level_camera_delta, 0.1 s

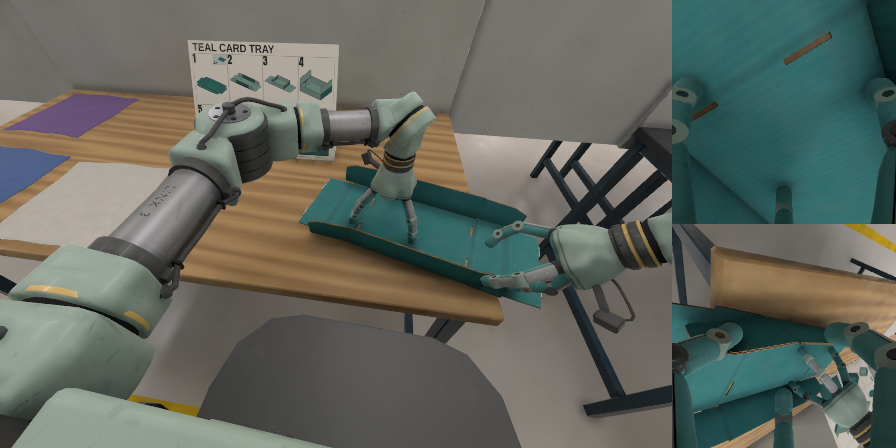R 284 398 249, -58 77 27, -70 -64 32, 80, tips 0 -48 147, 42 24 147, -41 24 147. L 120 463 434, 0 100 0, 42 0 91, 142, tips 0 82 146, 71 -41 147, -71 -41 146. Base. Head 10 48. Camera 1277, 0 75 66, 100 0 0

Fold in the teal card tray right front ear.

R503500526500500500501t500500500i500500500m500500500 L499511500500501500491t500498501i494507503m506502503
